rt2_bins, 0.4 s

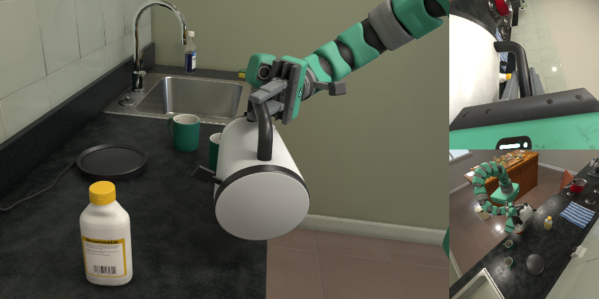R 431 -321 292, 76 65 -8, 1 10 99, 22. Camera 632 260 512, -23 -87 -44, -97 22 6

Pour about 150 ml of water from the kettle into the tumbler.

0 130 146 118 105 131 127 255
